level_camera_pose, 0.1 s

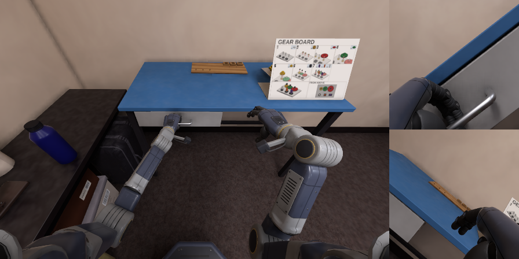R 226 396 395, -8 86 50, -15 -50 85, 83, tips 15 -2 125, 24 96 125, 6 96 126, -10 40 66, -21 39 60. L -89 570 601, 10 76 64, -11 65 -75, 5, tips 17 -34 125, 23 -57 123, 8 -52 122, -10 -43 56, -22 -42 51. Base. Head 0 46. Camera 1324, 0 72 69, 100 0 0
R556599349492586550485450585083t500500500i500500500m500500500r500500500l500500500 L478643400510576564489565425005t500500500i500500500m500500500r500500500l500500500 B500500500 E500500

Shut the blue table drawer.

Rm500499500l501500500 L477643399510576564489565424027t499510499i501486502m501484502r500501504l501502504
